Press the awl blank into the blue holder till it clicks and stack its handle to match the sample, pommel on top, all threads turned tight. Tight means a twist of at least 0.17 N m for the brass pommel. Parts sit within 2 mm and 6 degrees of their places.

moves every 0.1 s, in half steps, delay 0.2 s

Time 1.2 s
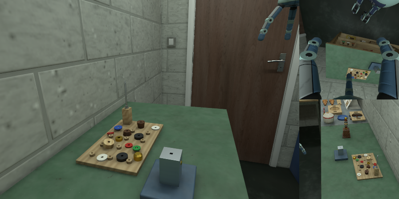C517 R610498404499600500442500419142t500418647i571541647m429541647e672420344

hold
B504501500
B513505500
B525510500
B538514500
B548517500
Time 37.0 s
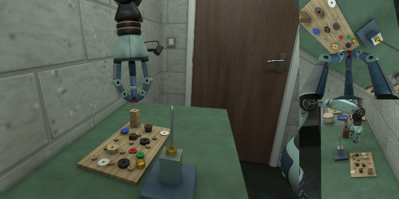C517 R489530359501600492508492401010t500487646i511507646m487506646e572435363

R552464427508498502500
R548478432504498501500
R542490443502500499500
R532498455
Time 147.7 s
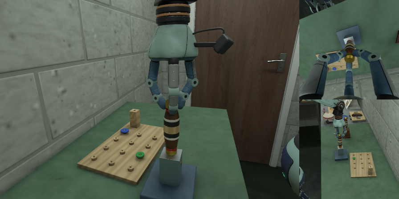C517 R508530335500600500403500477019t500483646i516508646m485509646e583428356

R496498501501612502500
R498498501502608500500
R498498501500608500500i484494492
R498498501500610502500
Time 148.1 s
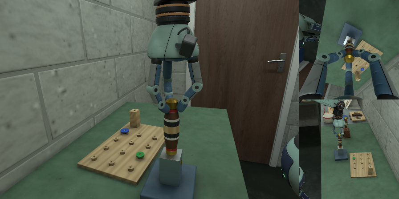C517 R508530335500600500418500557019t500483647i515508646m484508646e583428356

R498498501501612502500
R498498501502610500500
R498498501502608500500
R500498502502608500500
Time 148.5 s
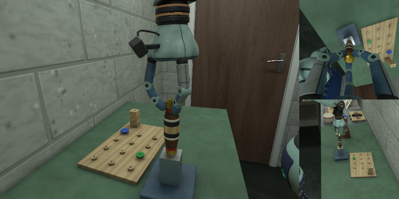C517 R508530335500600500487500599019t500483647i515509646m484508646e583428356

R500498502500610502500i486492492m517493491
R500498502500610502500
R500498502502604500500t500510496i489494495m513494494
R500498502502566499500t500503498i496498498m504497498
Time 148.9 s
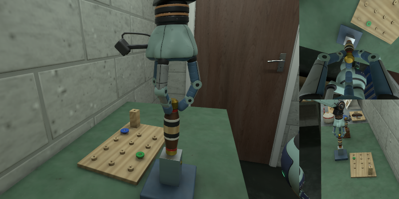C517 R508530335500600500565501576019t500484646i515509646m484509646e583428356

R500498500500528500500t500499500i500501500m499500500
Rt500497500i502502500m497501500
Rt500496500i503502500m496501500
hold
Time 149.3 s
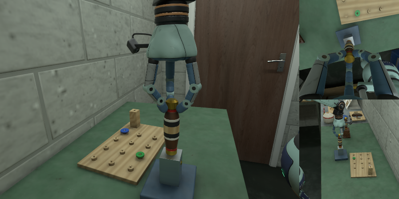C517 R508530335500600500590500544022t500482647i517509647m482510647e583428356

Rt500497500i501501500m499500500
R500500500500492500500t500498500i501501500
R500500500500454500500m501501500
R500500500500412500500t500499500
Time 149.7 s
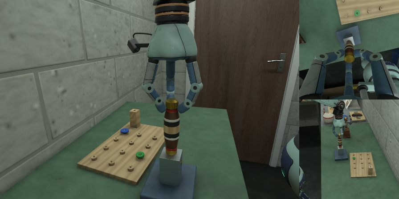C517 R508530335500600500590500545028t500478647i519511646m480511647e583428356

R500500500500392500500i501500500m500501500
R500500500500390500500
R500500500499390498500
R500500500499390498500
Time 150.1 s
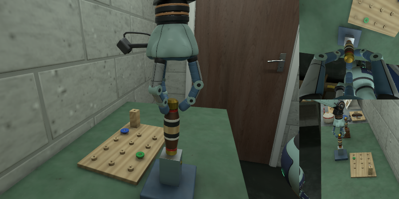C517 R508530335500600500544500590030t500477647i519511646m480512647e583428356

R500500500498390500500
R500500500500390500500
R500500500500390500500
R500500500498390500500
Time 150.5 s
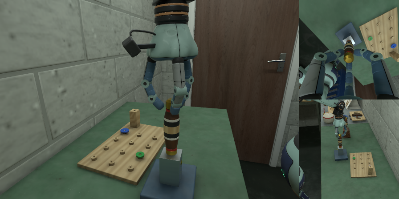C517 R508530335500600500463500593030t500477647i520511646m480512647e583428356

R500500500498390500500
R500500502500390500500
R500500500500390500500
R500500500499390498500
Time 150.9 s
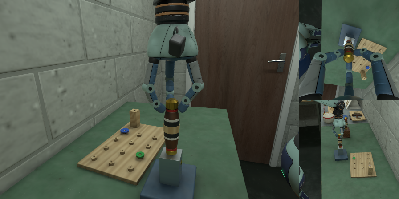C517 R508530335500600500406500534030t500477647i520511646m480512647e583428356

R500500500499390498500
R500500500500392500500
R500500500500390500500
R500500500500390500500
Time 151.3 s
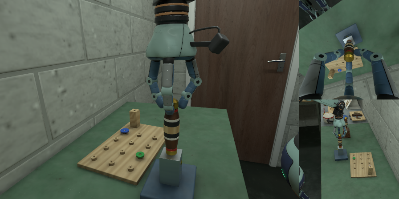C517 R508530335500600500411500453030t500477647i520511646m480512647e583428356

R500500500498390500500
R500500500498390500500
R500500500500390500500
R500500500500390500500
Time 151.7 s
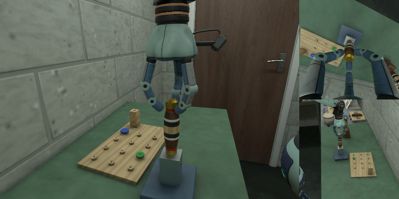C517 R508530335500600500476500403030t500477647i520511646m480512647e583428356

R500500500500390500500
R500500500500392500500
R500500500500390500500
R500500500500390500500t500505500i496498500m505497500
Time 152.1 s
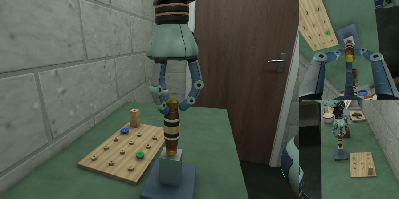C517 R508530335500600500555500417030t500477647i520511646m480512647e583428356

R500500500498388500500
R500500500498398500500t500505500i496498500
R500500500500438500500t500505500i500499500m501500500
R500500500500486500500t500505500
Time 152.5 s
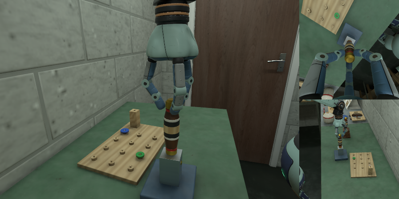C517 R508530335500600500599500485023t500481647i517510647m483510647e583428356

R500500500500542500500t500502499i496497498m506497498
R500500500502588500500t500506496i488494495m512493494
R502500500502608500500t500511494i482491491m517489490
R500500500500610500500t500512494i482492491m517489490
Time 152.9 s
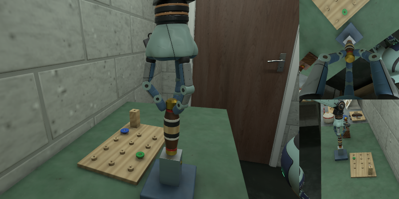C517 R508530335500600500598500480021t500483647i517509647m484510647e583428356

R500498500500610500500t500512494
R500498500500610500500
R500498500502610500500
R498498500502610500500m516490491
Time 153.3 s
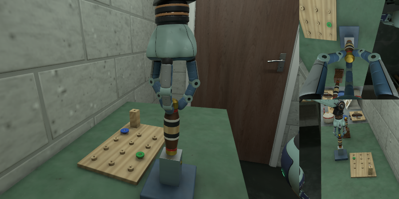C517 R508530335500600500551500414019t500484646i516508646m485509646e583428356

R498498500500610500500
R498498500500610500500
R498498500502610500500
R498498500501610502500
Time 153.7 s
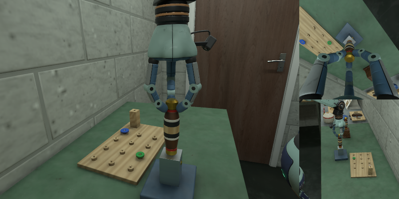C517 R508530335500600500471500404019t500484646i516508646m485508646e583428356

R498498500500610502500
R498498500500610500500t500513494i482494491m515491492
R498498500500610500500
R498498500501608502500
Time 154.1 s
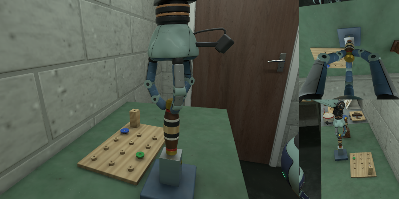C517 R508530335500600500409500458019t500483646i516508646m485508646e583428356

R498498500501610502500
R496498501500610500500
R496498501500610500500
R498498501502610500500
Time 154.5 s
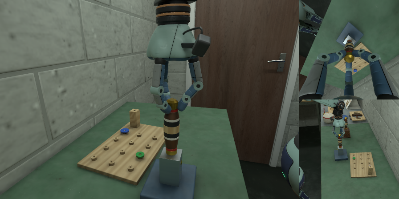C517 R508530335500600500408500538019t500483646i515509646m484508647e583428356

R498498501501610502500
R498498501501610502500i485493492m517492491
R498498501500610500500
R498498501500610500500
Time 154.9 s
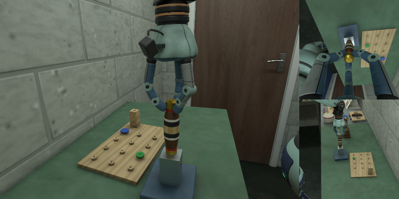C517 R508530335500600500466500594019t500483646i514509646m484507647e583428356

R500498502502610500500
R500498502501610502500
R500498502501610502500
R500498502502604500500t500510495i489494494m513493493
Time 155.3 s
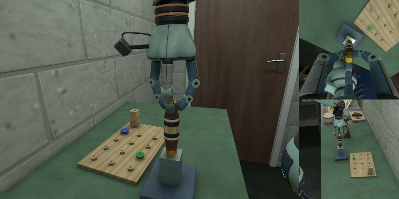C517 R508530335500600500547500588019t500483646i515509646m484508647e583428356

R498498500500566500500t500503498i496498498m505498498
R500498500500528500500t500499500i501501500m499500500
Rt500496500i502501500m497501500
Rt500495500i503502500m496501500
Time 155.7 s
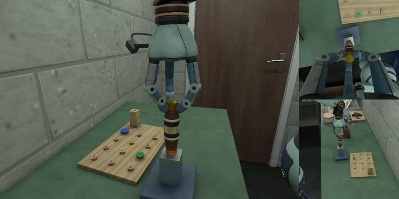C517 R508530335500600500589500545020t500483646i516510646m483509647e583428356

hold
Rm498501500
R500500500500492500500m500501499
R500500500500454500500i501500500
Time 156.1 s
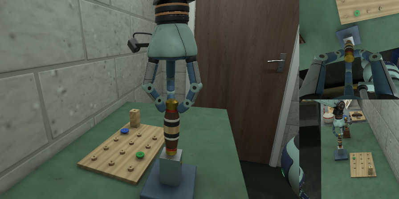C517 R508530335500600500590500544028t500478646i518511646m479510647e583428356

R500500500500412500500
R500500500498394500500i501500500m500501500
R500500500498392500500t500499500
R500500500500390500500
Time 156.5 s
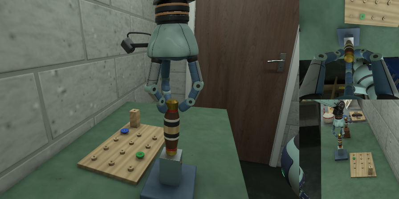C517 R508530335500600500562500579029t500478646i519511646m480511646e583428356

R500500500500390500500
R500500500498388500500
R500500500498390500500
R500500500500392500500
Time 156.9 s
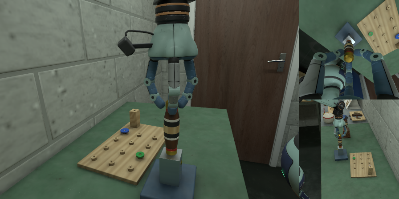C517 R508530335500600500482500598030t500477646i520511646m480511646e583428356

R500500500500390500500
R500500500500390498500
R500500500500392498500
R498500500498392500500
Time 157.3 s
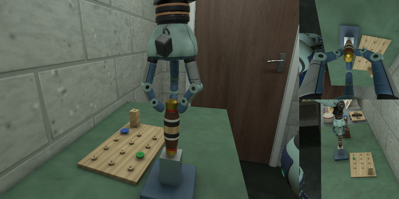C517 R508530335500600500415500553030t500477646i520511646m480511646e583428356

R500500500498390500500
R500500500500390500500
R500500500500390500500
R500500500500390500500
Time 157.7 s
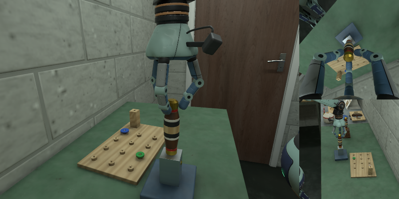C517 R508530335500600500404500473030t500477646i520511646m480511646e583428356

R500500500500392498500
R500500500500390498500
R500500500498390500500
R500500500498390500500
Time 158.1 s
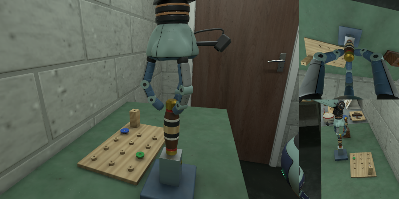C517 R508530335500600500456500410030t500477646i520511646m480511646e583428356

R500500500500390500500
R500500500500390500500
R500500500500390500500
R500500500500390500500
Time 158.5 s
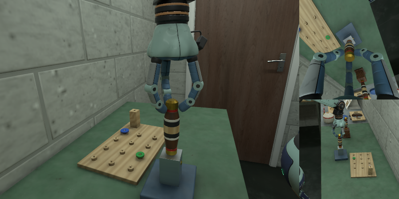C517 R508530335500600500537500407030t500477646i520511646m480511646e583428356

R500500500498390500500t500504500i496498500m504498500
R500500500498388500500
R500500500500398500500t500504500i496498500m504498500
R500500500500436500500t500504500i500499500m504498500
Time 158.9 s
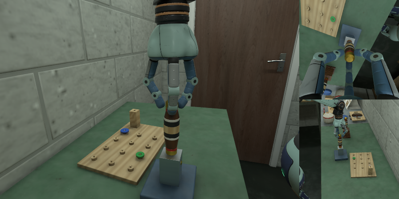C517 R508530335500600500594500465027t500479646i518511647m481511647e583428356

R500500500500486500500t500504500i501500500m500501500
R500500502500542500500t500504501m500501500
R500500500500588500500t500502499i494497498m506497498
R500500500502608500500t500506496i488493494m512492494
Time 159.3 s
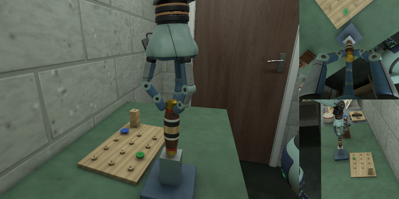C517 R508530335500600500600500497023t500483647i518510647m483510647e583428356

R500500500502608500500t500511493i482490491m518488490
R500500500500610500500t500512494
R500500500500610500500i482493491m515489491
R500500500502610500500
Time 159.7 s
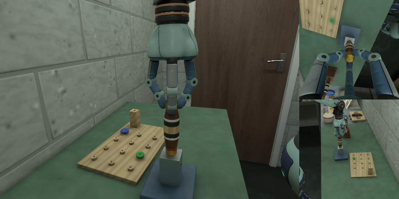C517 R508530335500600500568500427019t500483646i517508646m486509646e583428356

R500500500502608500500i482494491
R498498500500610500500
R498498500500610500500
R498500500502610500500
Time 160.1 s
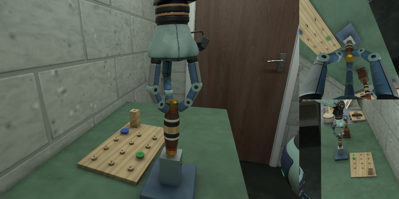C517 R508530335500600500491500400019t500483646i517508646m486509646e583428356

R498500500502610500500
R498498500500608502500i482495491m513489491
R498498500500610502500
R498498500500610500500
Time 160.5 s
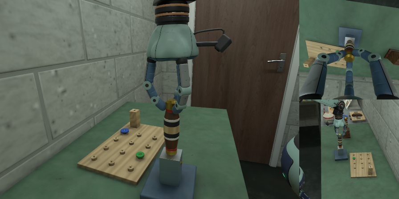C517 R508530335500600500420500440019t500483646i516508646m486509646e583428356

R498498500502610500500
R498498500502610500500
R498498500500610502500
R498498500500610502500i484494493m513488492
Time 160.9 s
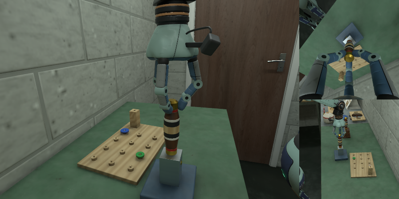C517 R508530335500600500402500518019t500483646i516508646m485508646e583428356

R498498500502608500500
R498498501502612500500
R498500501501612502500
R498500500500610502500i484497493m513486491
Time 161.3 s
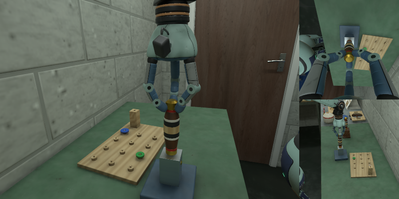C517 R508530335500600500447500585019t500482646i515507646m485509646e583428356

R498498500500610500500
R500498500502610500500t500511494i488497494m511488492
R500500500502612500500t500513494i486496493m513486491
R500500500500610500500t500513493i485498493m513482490
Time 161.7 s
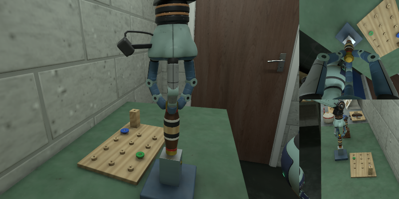C517 R508530335500600500528500596019t500482646i515507646m485510647e583428356

R500500500500604500500t500510496i489497495m512490493
R500500502502566500500t500503499i495500499m505497498
R501498502502528500500t500497501i499502500m501503500
Rt500495500i501504500m499504500
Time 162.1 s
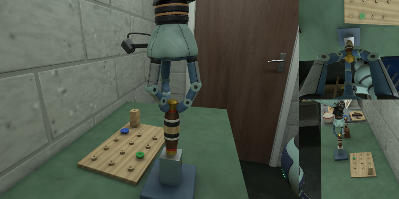C517 R508530335500600500587500550019t500484645i517504646m483508647e583428356

Rt500495500i501505500m498503500
hold
Ri502502500
R500500498500494500500i502502500
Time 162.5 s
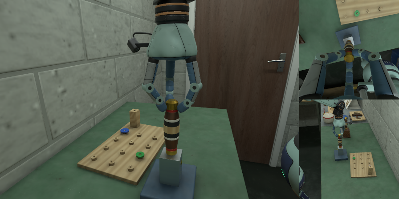C517 R508530336500600500590500544026t500479646i518508646m481512647e583428356

R500500500498460500500t500499500m499499499
R500500500498424500500
R500500500500408500500
R500500500500412500500i500501500
